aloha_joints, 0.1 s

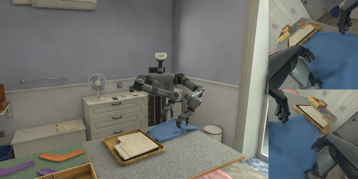R joints 86 39 -94 119 67 -105 161, 485 -45 905, 4 2 -100, 47 -88 1, 69, tips 17 4 124, 27 89 125, 6 89 125, -16 90 121. L joints 66 34 -55 70 95 -64 -37, 657 20 906, -6 -2 -100, -23 97 0, 68, tips 17 -4 123, 27 -89 124, 6 -89 124, -16 -89 121. Torso joints 638. Base. Camera 2003 -549 1541, -97 12 -22, 13 99 -3
[1.149, 0.588, -0.967, 1.220, 1.652, -1.121, -0.637, 0.71, 0.017, -0.004, 0.123, 0.027, -0.089, 0.124, 0.006, -0.089, 0.124, -0.016, -0.089, 0.121, 1.500, 0.676, -1.632, 2.076, 1.174, -1.832, 2.815, 0.72, 0.017, 0.004, 0.124, 0.027, 0.089, 0.125, 0.006, 0.089, 0.125, -0.016, 0.090, 0.121, 0.638, 0.000, 0.000, 0.000]

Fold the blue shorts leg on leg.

[1.146, 0.585, -0.968, 1.216, 1.650, -1.118, -0.639, 0.71, 0.017, -0.004, 0.123, 0.028, -0.088, 0.124, 0.006, -0.089, 0.124, -0.016, -0.089, 0.121, 1.498, 0.675, -1.635, 2.074, 1.170, -1.830, 2.815, 0.72, 0.017, 0.004, 0.124, 0.028, 0.088, 0.124, 0.006, 0.089, 0.124, -0.016, 0.090, 0.121, 0.638, 0.000, 0.000, 0.000]
